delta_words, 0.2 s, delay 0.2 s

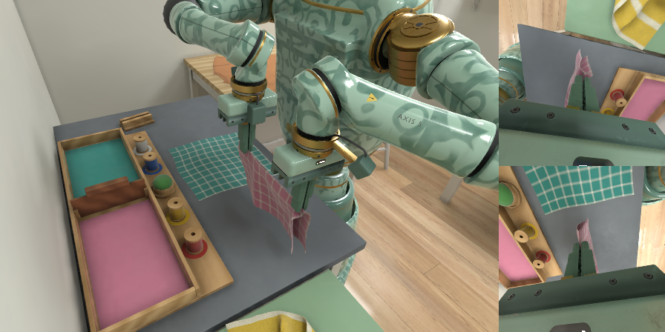R 7 381 562, 0 100 -1, 87 1 50, 2. L 103 382 391, -2 100 0, -87 -2 -49, 2. Base. Camera 545, 2 61 79, 100 -4 0

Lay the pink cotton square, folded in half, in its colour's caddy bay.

R left 95 up 24 near 30 tipnear 6 tipleft 11 close 2 L left 95 up 26 near 28 tipnear 6 tipleft 11 close 2 B500500500
